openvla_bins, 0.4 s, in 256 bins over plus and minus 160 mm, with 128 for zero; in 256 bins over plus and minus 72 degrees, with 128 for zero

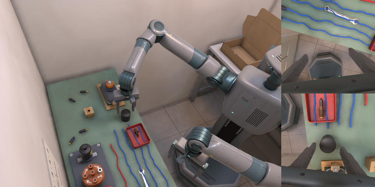R -87 95 1222, -8 63 77, -97 14 -21, 76. L 190 326 962, -8 63 77, -76 -54 36, 128. Base. Camera 1096, 9 -63 -77

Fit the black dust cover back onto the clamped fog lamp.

127 150 154 128 128 128 151 128 128 128 128 128 128 255 128 128 128
